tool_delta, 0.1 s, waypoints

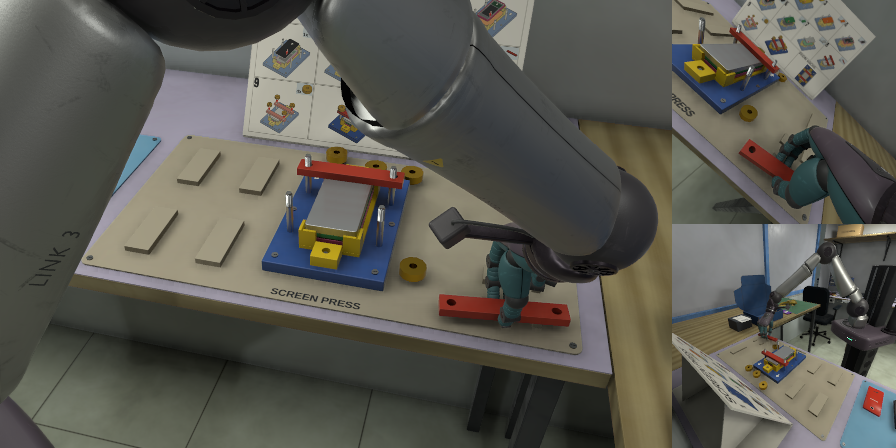R 188 481 469, 0 100 0, 8 0 100, 19, tips 15 32 124, 24 66 125, 6 66 125, -10 40 64, -21 39 58. Camera 503, 1 62 78, 100 -2 0

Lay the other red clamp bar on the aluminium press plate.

R500500483500500500485t501518493i498489497m499489496r500500497l501501497
